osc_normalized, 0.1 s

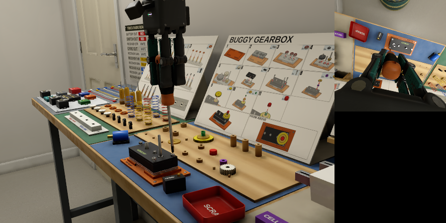R 714 -122 202, 0 0 -100, 35 94 0, 30. Camera 213 -556 291, 73 64 -24, 65 -76 -6

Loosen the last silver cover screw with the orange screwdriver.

[0.004, 0.001, 0.000, -0.001, 0.002, -0.273, 0.62]
